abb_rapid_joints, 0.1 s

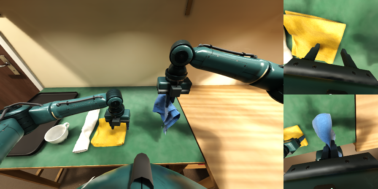R joints 94 36 -81 110 97 -100 -105, 406 -113 1013, -1 0 -100, 0 -100 0, 4. L joints 68 35 -82 109 70 -92 -108, 405 115 839, 0 3 -100, -1 -100 -3, 70. Torso joints 373. Base. Head 0 40. Camera 114 0 1311, 77 0 -64, 0 -100 0
T_ROB_R: MoveAbsJ [93.8,35.6,-80.9,110.0,97.3,-99.8,-104.5], vmax, fine, tool0;
T_ROB_R: g_MoveTo 3.7;
T_ROB_L: MoveAbsJ [67.5,34.9,-82.1,108.9,70.4,-92.4,-108.3], vmax, fine, tool0;
T_ROB_L: g_MoveTo 69.7;
Set_torso [372.9];
Set_base [0.0,0.0,0.0];
Set_head [0.0,40.0];

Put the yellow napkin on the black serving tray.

T_ROB_R: g_MoveTo 0.0;
T_ROB_L: MoveAbsJ [67.2,34.8,-82.3,108.7,70.1,-92.0,-108.4], vmax, fine, tool0;
Set_base [0.0,-0.1,0.0];
